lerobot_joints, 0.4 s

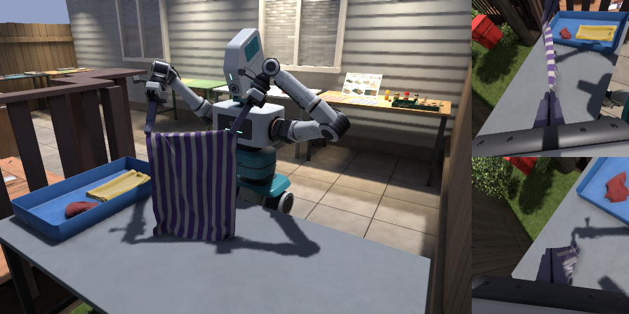R joints 141 23 -114 81 -60 62 105, 580 -49 409, 55 30 -78, -59 -51 -62, 3. L joints 122 59 -65 114 -68 99 14, 392 197 408, 47 -30 -83, -74 -65 -19, 2. Torso joints 307. Base. Camera 1239 898 739, -72 -59 -37, -63 78 -1
{"right_j1.pos": 141.1, "right_j2.pos": 23.0, "right_j3.pos": -113.8, "right_j4.pos": 80.5, "right_j5.pos": -60.4, "right_j6.pos": 62.4, "right_j7.pos": 105.4, "right_grip.pos": 2, "left_j1.pos": 122.2, "left_j2.pos": 58.6, "left_j3.pos": -64.8, "left_j4.pos": 114.0, "left_j5.pos": -67.9, "left_j6.pos": 99.0, "left_j7.pos": 14.0, "left_grip.pos": 2, "t1.pos": 307.4, "forward.pos": 0.0, "left.pos": 0.0, "turn_left.pos": 0.0}

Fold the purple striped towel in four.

{"right_j1.pos": 144.3, "right_j2.pos": 32.8, "right_j3.pos": -116.8, "right_j4.pos": 97.1, "right_j5.pos": -60.4, "right_j6.pos": 66.2, "right_j7.pos": 109.1, "right_grip.pos": 0, "left_j1.pos": 122.6, "left_j2.pos": 50.0, "left_j3.pos": -69.3, "left_j4.pos": 119.2, "left_j5.pos": -57.6, "left_j6.pos": 99.9, "left_j7.pos": 28.3, "left_grip.pos": 1, "t1.pos": 307.2, "forward.pos": 0.0, "left.pos": 0.0, "turn_left.pos": 0.0}
